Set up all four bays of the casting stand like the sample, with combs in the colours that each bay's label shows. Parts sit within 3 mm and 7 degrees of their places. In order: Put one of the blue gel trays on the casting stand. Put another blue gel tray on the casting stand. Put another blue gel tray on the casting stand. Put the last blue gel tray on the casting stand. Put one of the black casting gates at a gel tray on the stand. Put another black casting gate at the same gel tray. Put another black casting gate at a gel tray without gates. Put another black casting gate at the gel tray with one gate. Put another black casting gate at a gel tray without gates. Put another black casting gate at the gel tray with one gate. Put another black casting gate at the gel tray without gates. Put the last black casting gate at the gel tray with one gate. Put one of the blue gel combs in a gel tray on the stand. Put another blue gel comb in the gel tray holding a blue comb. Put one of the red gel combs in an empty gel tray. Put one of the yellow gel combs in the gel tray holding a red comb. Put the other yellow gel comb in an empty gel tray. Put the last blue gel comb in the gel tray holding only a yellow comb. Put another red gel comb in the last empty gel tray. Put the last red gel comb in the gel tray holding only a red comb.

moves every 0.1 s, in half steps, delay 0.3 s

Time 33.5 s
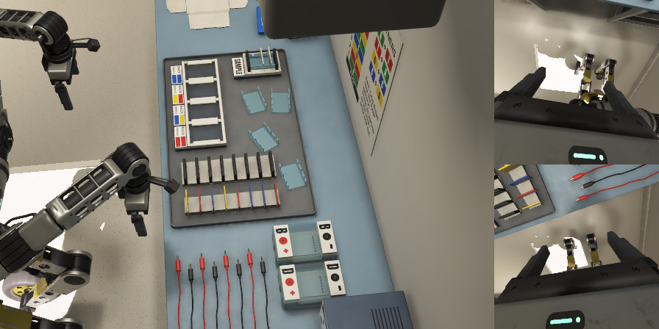C556 R439832439500600500502500400110e383794396 L388814519500600500502500400110e328787548

hold
B502500504
B508500515
B516500529
B523501543
R501502503 B529502555
R500500504 L498500504 B534502564
B538502570
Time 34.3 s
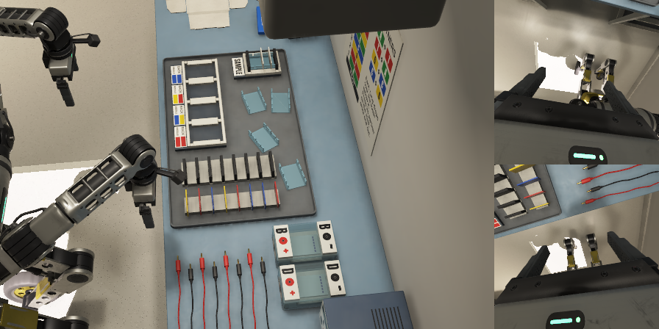C556 R445832449500600500510500401110e393794402 L388814524500600500510500401110e326787549

B539502573
B539503573
B537503569
B533502562
B527501552
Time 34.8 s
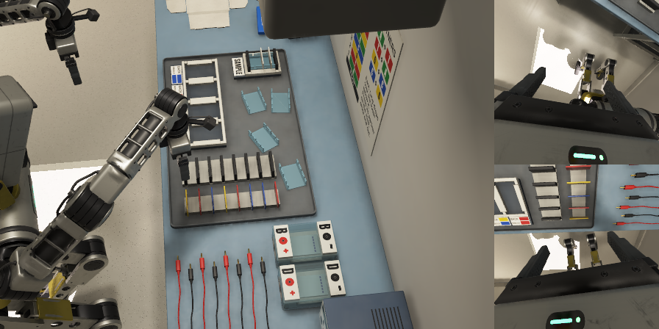C556 R460832485500600500535500406110e422794427 L385814543500600500535500406110e319787551

L499500497 B521501541
B514501527
R501500498 L501500498 B507500513
R500500496 B502500498
L501498498 B501500486
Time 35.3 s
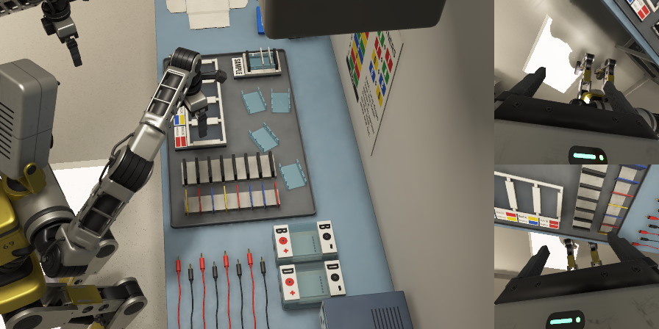C556 R464833512500600500552500414110e437794448 L380814556500600500552500414110e314787552

B504500475
R503500499 B506500465
L503500499 B508500455
B509499446
R501500498 L503500499 B511499438
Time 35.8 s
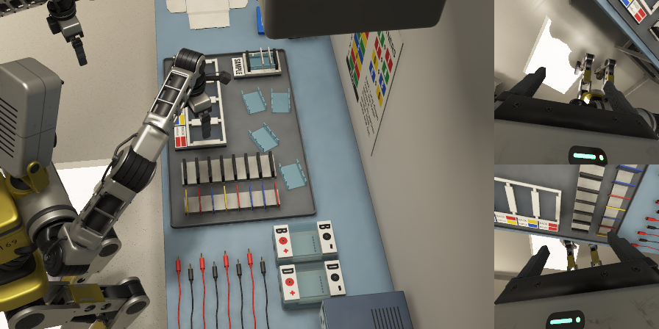C556 R469833506500600500546500411110e438794443 L388814555500600500546500411110e321787555

B512499432
B513499427
B513499423
B513499421
B513499420
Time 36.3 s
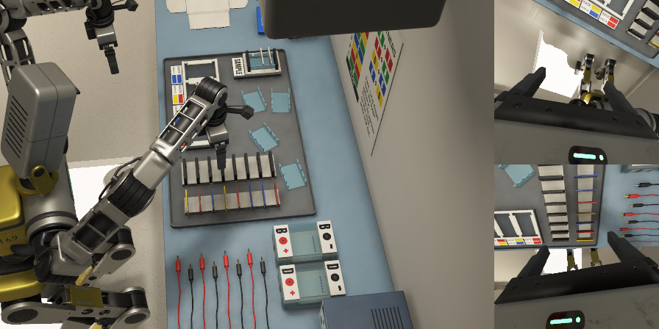C556 R483832480500600500524500403110e437794425 L415814546500600500524500403110e351787562

B513499422
B512499425
B512499430
B511500435
B510500442
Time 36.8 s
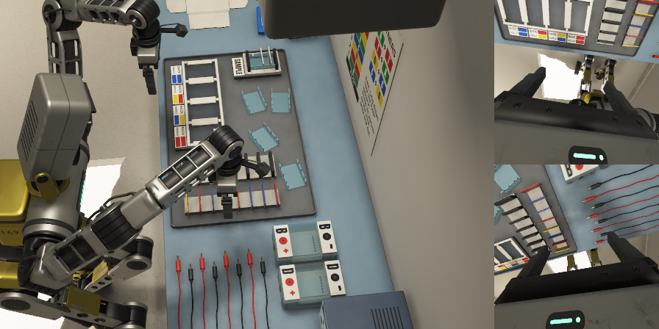C556 R490833444500600500495500400110e431794405 L445814528500600500495500400110e388787561

B508500451
B506499461
B505500471
R499500502 L499500502 B503500482
R501500503
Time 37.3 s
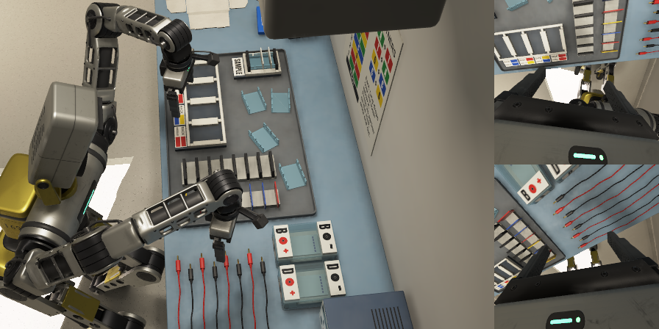C556 R488833419500600501475501403110e423794393 L462814510500600500474500403110e412787555

L498500504
hold
R502500501
hold
hold
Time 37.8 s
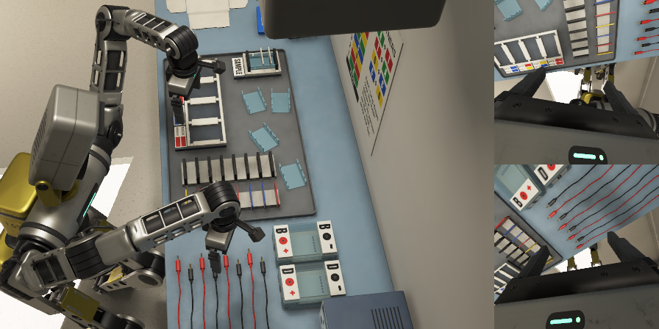C556 R488832415500600500472500404110e422794392 L463814507500600500471500404110e416787553

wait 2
L500500500500498500500
L501500503499496497500
L502498505499492497500
L501498507497488496500
L502498510498484495500
L503496513498480495500e494508513
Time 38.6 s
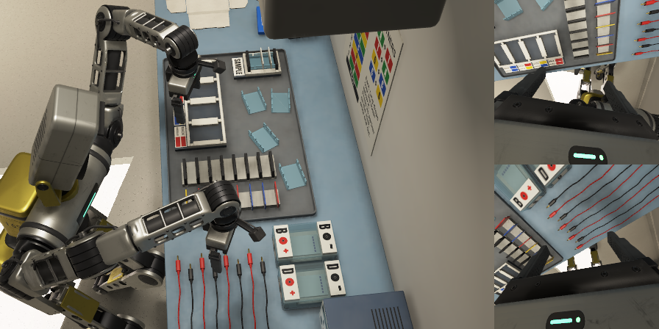C556 R488832415500600500472500404110e422794392 L464814508501600499475500403110e415788554

L504496513496478494500
L504496515496474491500
L503496517494470490500
L504494518492468489500e488514519
L505496521492466489500e489518521
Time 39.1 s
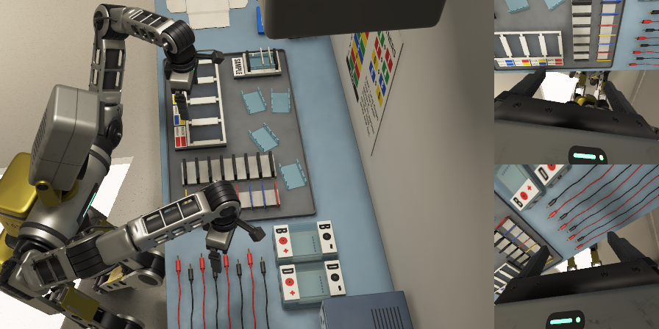C556 R488832415500600500472500404110e422794392 L464813511506600498491498400110e413789557

L504496522490462488500e487518521
L504494522488458489500e485516521
L506492523486456488500e485518521
L507494526486454488500e484522523
L507494526484452487500e484524523
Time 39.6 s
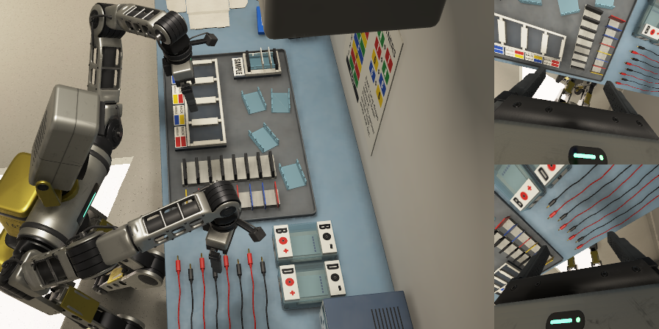C556 R488832415500600500472500404110e422794392 L465812516518598494523490403110e409794562

L507494526479452487500e483526525
L507494526477450488500e483530525
L509494527475448487500e486530524
L509494527472446488500e487532525
L510492525468446488500e487536525
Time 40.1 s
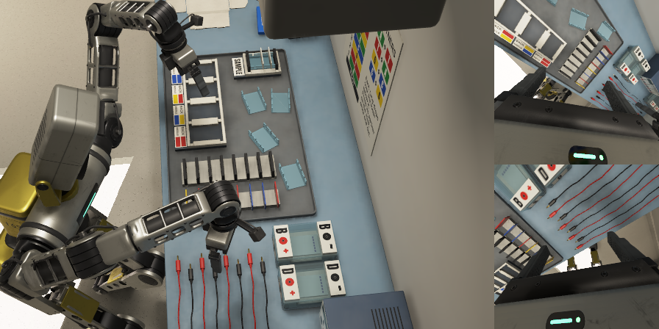C556 R488832415500600500472500404110e422794392 L467810523533594489559470425110e404800569

L511492523465446489500e490538524
L511492523463446488500e493538523
L512492521459446488500e493540523
L511492519456446489500e498542521
L512490517454448490500e502542519
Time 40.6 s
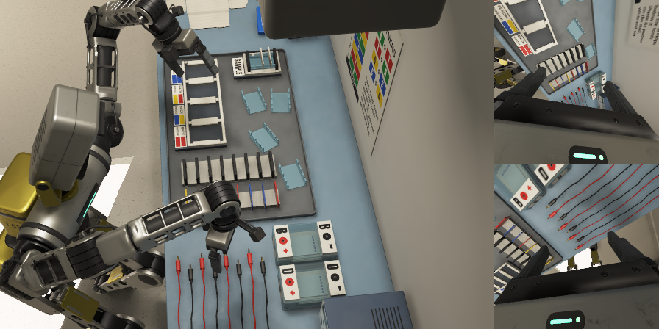C556 R488832415500600500472500404110e422794392 L470808530550585483581447474110e401810575

L512488515451450491500e503540517
L512486513446452491500e505542516
L513484509444454492500e511540514
L513482506441456493500e513542513
L513480502439458492500e517540511
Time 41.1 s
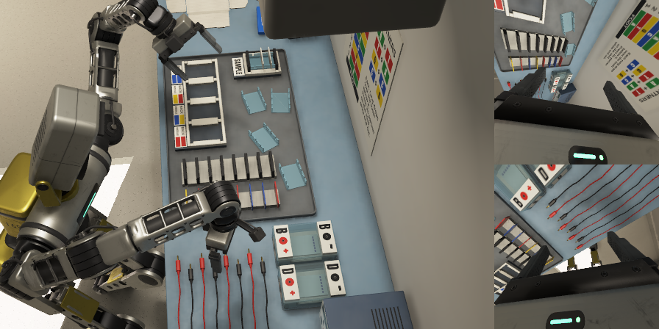C556 R488832415500600500472500404110e422794392 L473805535567571478573443538110e402821581

L512476499437462493500e521538508
L509474496436466494500e523536507
L508472493434470494500e522532505
L507468490431474494500e528532503
L505464487431478494500e533530501
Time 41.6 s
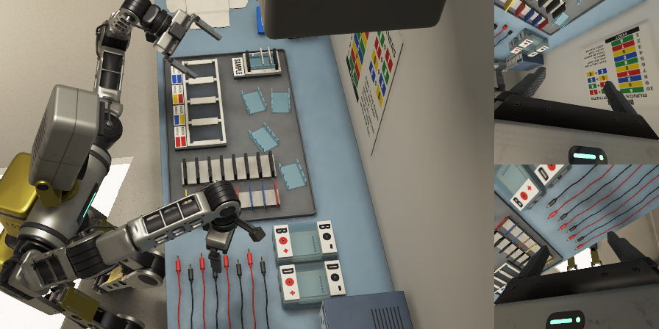C556 R488832415500600500472500404110e422794392 L476800535582551472545475586110e406832583

L502462483431480494500e534526499
L496458480430484496500e533518497
L493456479430490496500e533516497
L490454475430496496500e537516494
L489454468430500496500e543512490
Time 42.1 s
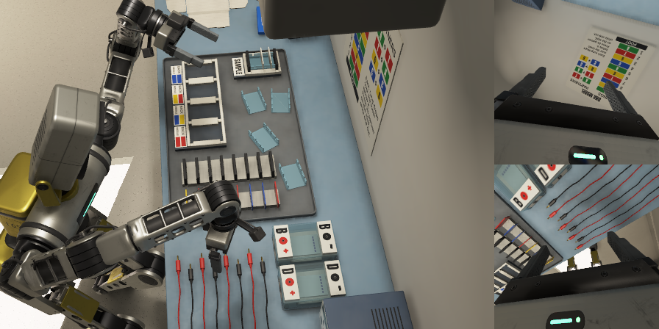C556 R488832415500600500472500404110e422794392 L477790532591526466525532591110e415839584

L492466458440506503500e549508487
L503498445470514510500e551502483
Re499498497 L517540439514520516500e544494484
L525570441547524517500e533492483
L521582445562528515500e530486484
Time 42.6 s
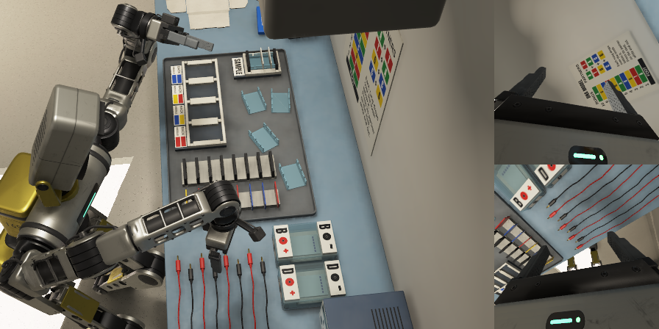C556 R488832416500600500472500404110e422794392 L475780523591503458524577558110e427841581

L514582449565532513500e528484485
L507578454563534512500e528482485
L500574460560536510500e523480485
L495572466558538509500e521480486
L489566472556540508500e518478487
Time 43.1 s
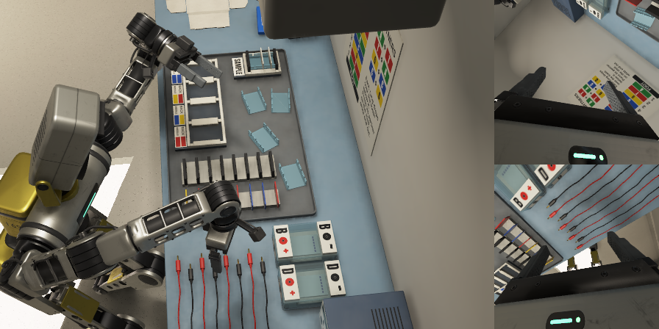C556 R488832415500600500472500404110e422794392 L480799508576537447533549581110e435838577

L487562478554540509500e515476488
L483556485550540507500e513476487
L482550491547540508500e510476489
L482546495545540509500e508474488
L480542499540538509500e508478488
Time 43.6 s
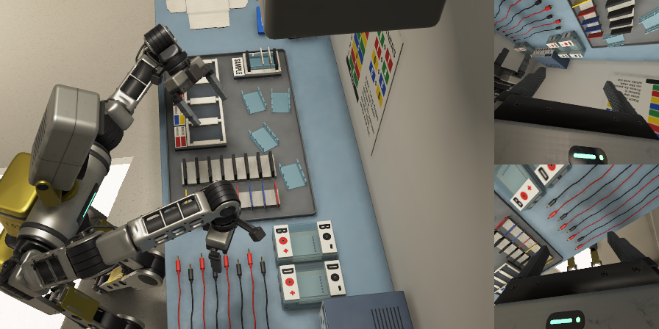C556 R488832415500600500472500404110e422794392 L478817500552570452560509579110e439832573

L480538504538538510500e505478489
L481532506535536511500e503476490
L480526508530532511500e500476491
L481524511528530512500e500478491
L482520513526530511500e499480493
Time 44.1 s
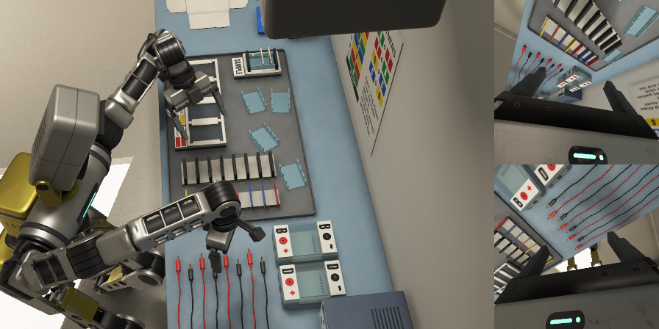C556 R488832415500600500472500404110e422795392 L473829500531590468585489551110e441825570

L485516512523528512500e499480493
L485514512519524512500e498484495
L485512512517522511500e496484496
L487508513515520510500e496484496
L489506512513516509500e498486495
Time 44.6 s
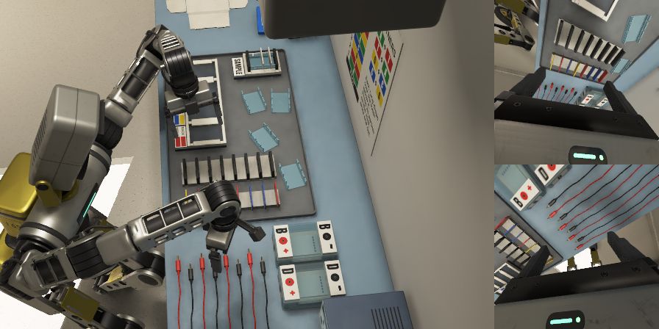C556 R488832415500600500472500404110e422794392 L468834503514598485597490523110e441820568

L490506511512514508500e497488496
L491504509510512507500e497490496
L494502508508510506500e497492496
L495502506504508504500e496494498
L496502504503506504500
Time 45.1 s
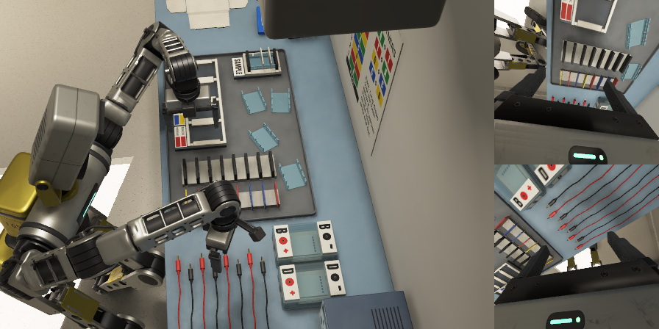C556 R488832415500600500472500404110e422794392 L465836506504600496600497506110e440816567

hold
L499500502502502501500
L500500500
hold
hold
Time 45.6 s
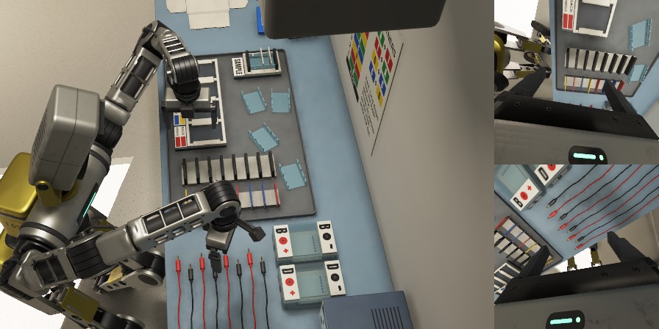C556 R488832415500600500472500404110e422794392 L464837507500600500600500500110e440815567

L509504509500500500466
L521510522e490508511
L540520540e485514517
L556526557e485522521
L566532569e489530521
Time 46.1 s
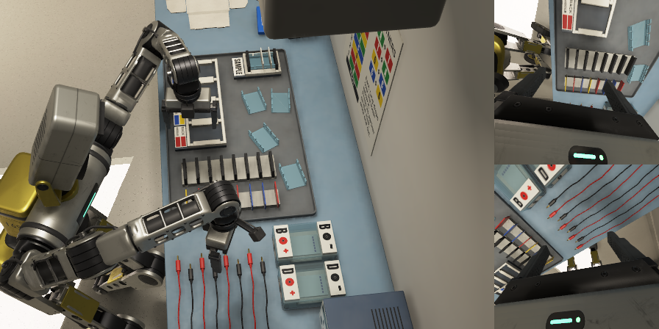C556 R488832415500600500472500404110e422794392 L465837509500600500600500499086e439816567

L571536572e494530517
L573536573
L572536574
L572536574
L573534573501498498500
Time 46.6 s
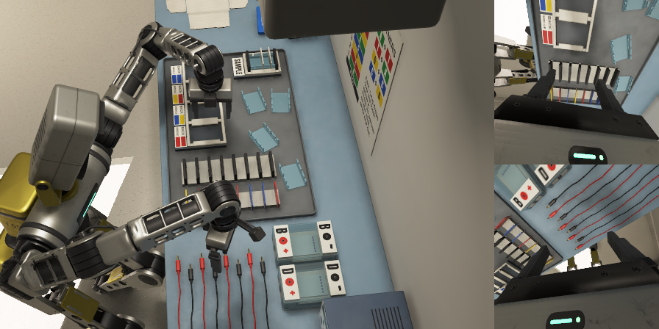C556 R488832415500600500472500404110e422794392 L481845525500600500600500499076e437823572

L573534573
L573536573e514494489
L573536573e519490485
L573534573
L574542571
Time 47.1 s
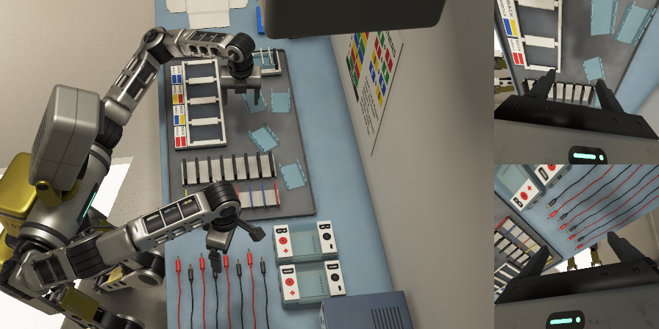C556 R488832415500600500472500404110e422794392 L500855545499600500600501500076e439826572

L572546570
L564552564
L557558556
L545560540
L530554524
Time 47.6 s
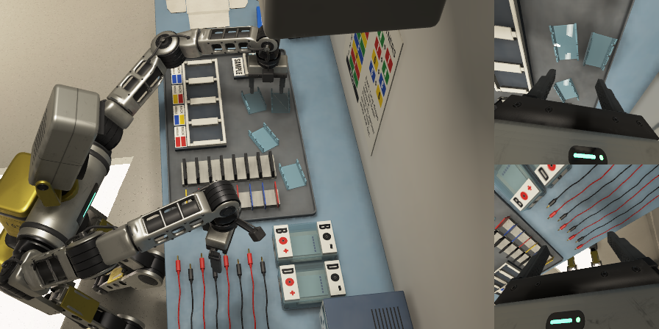C556 R488832415500600500472500404110e422794392 L519866564499600500600501500076e450826564

L515540510
L507526504
L503514499
L501504498
hold
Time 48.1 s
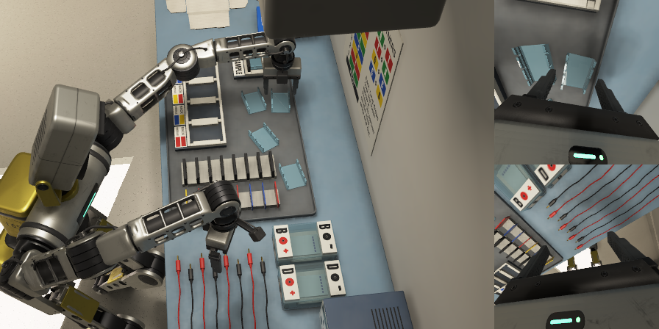C556 R488832415500600500472500404110e422794392 L527879572500600500600500500076e456831559

hold
L501510498
L501518498
L501520498
L501518498
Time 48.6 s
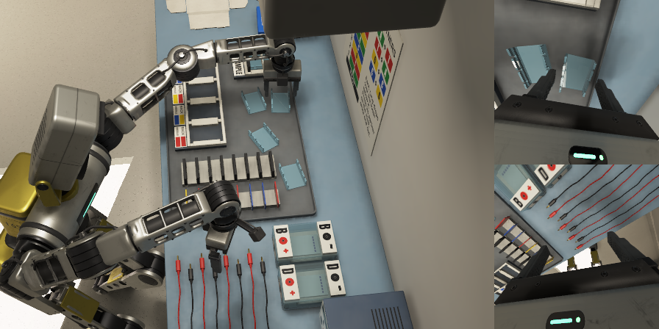C556 R488832415500600500472500404110e422794392 L527881572500600500600500500076e456831559

L500512500
L500506500500500500479
hold
hold
hold
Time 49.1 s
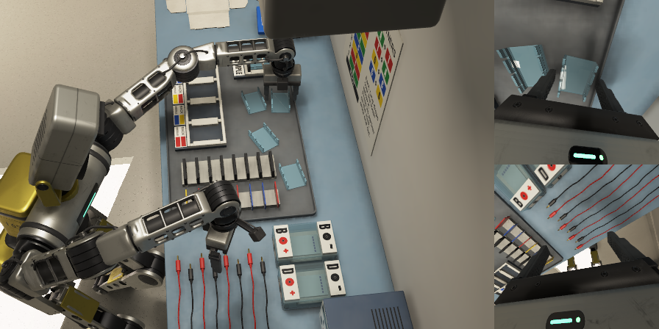C556 R488832415500600500472500404110e422794392 L527885572500600500600500500076e456833560

L499498502
L499486502500500500496
L497470501500498500500
L484450505500484500500
L466438514500466500500
L443448525500450500500
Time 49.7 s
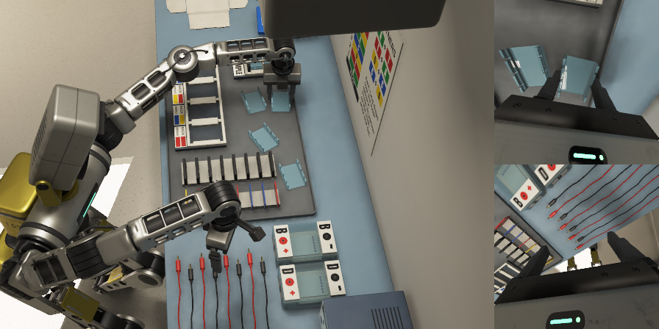C556 R488832415500600500472500404110e422794392 L527882572500600500600500501057e456831559

L427466530499440502500
L418484535499436502500e425518561
L417494536499436502500
L415500536499436502500
L419502536500440500500
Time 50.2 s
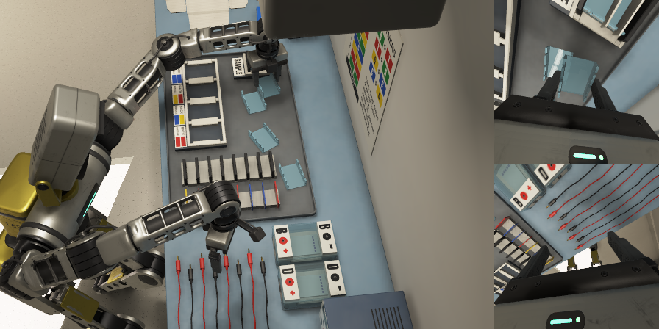C556 R488832415500600500472500404110e422794392 L511870579500600500589500545057e441831572

L443500525500456500500
L468500515501476503500
L483500507501486503500
L484502505499488502500
L483500507500488500500
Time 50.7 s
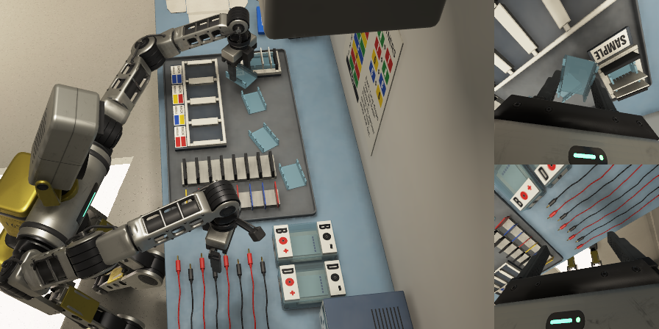C556 R488832415500600500472500404110e422794392 L494870586500600500561500579057e428844580

Re500502500 L482500509500488500500e484504505
L482500509500488500500e482500504
L479498510500486500500e481496506
Re499498497 L477496511500484500500e476494508
L479498510500484500500e479498505
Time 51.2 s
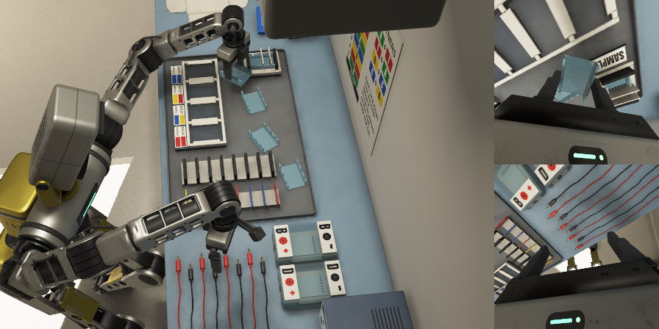C556 R488832415500600500472500404110e422794392 L490871588500600500553500585057e425846581

Re500504500 L462500517500470500500e462500510
L432502528500450500500e433502513
Re500502500 L417504536500438500500e414494515
L418508535500438500500e409482508
L428512531499452502500e420472502
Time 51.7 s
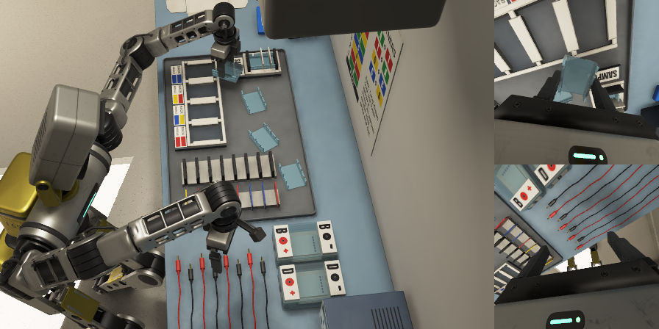C556 R488832415500600500472500404110e422794391 L480871592500600500528500596057e415846584

L443514525500466500500e434470498
L463516515500482500500e451476495
L480516508e475482496
L494512504e486492497
L499504502500500500500
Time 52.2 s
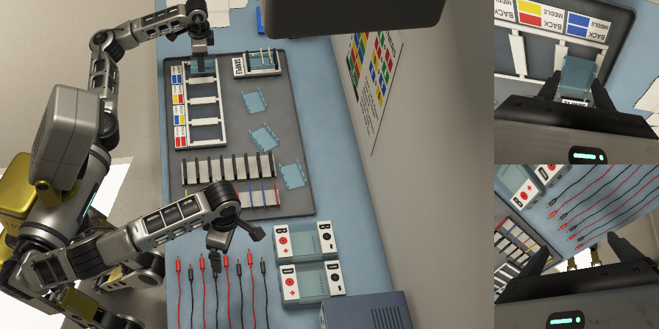C556 R488832415500600500472500404110e422795392 L463874599500600500489500599057e395840584

hold
L500500500
hold
L501506498
L499516497e492494498
L499520497e490488497
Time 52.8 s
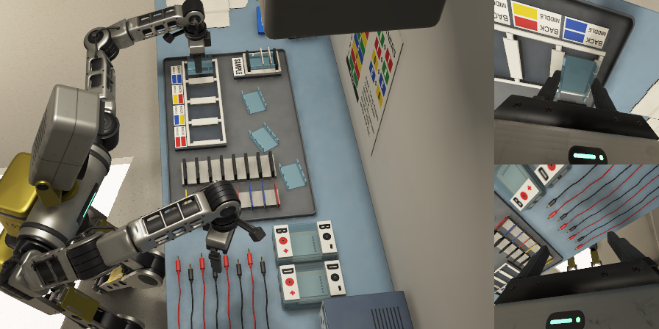C556 R488832415500600500472500404110e422795392 L462875600500600500489500599057e394838584

L500520500500498500500e495484497
L500518500
L500514500
L500508500
hold
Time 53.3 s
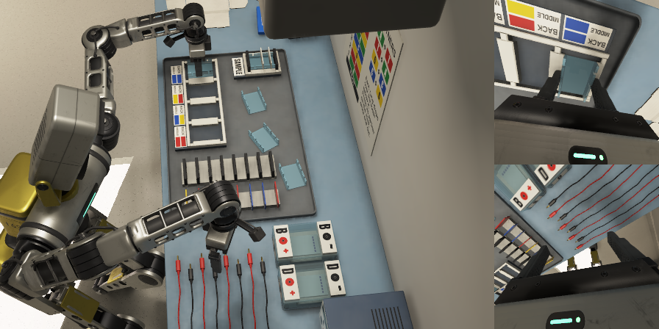C556 R488832415500600500472500404110e422795392 L462880599500600500488500599057e392836584

hold
L500502500500500500512
hold
hold
hold
L500492500
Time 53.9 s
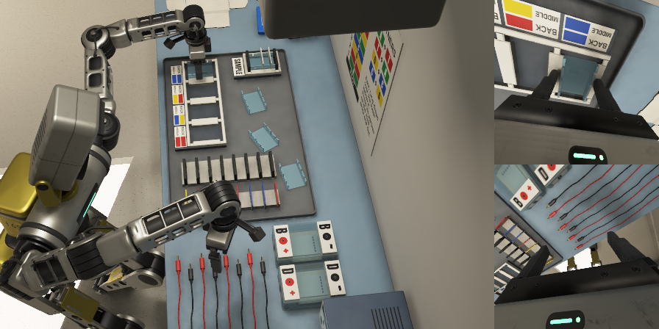C556 R488832415500600500472500404110e422795392 L462881599500600500488500599069e392836584

L500480500
L509462496500508500500
L525444486500526500500e528474498
L546440471500546500507e545460496
L565458456500560500500e561464495
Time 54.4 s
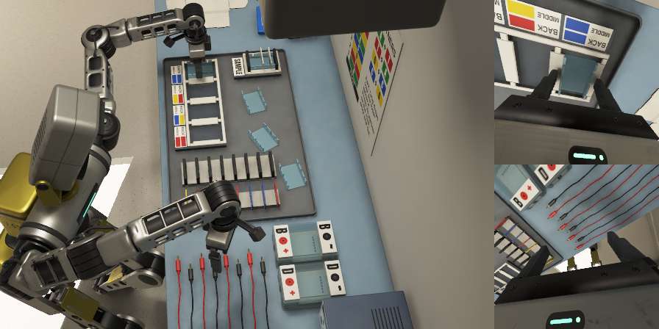C556 R488832415500600500472500404110e422795392 L462877599500600500490500600069e393835584

L578480447500566500500e568478494
L583494446500568500500e578488492
L577498449500564500500e576500491
L563504460500552500500e558506491
L550504467499542497500e548514493
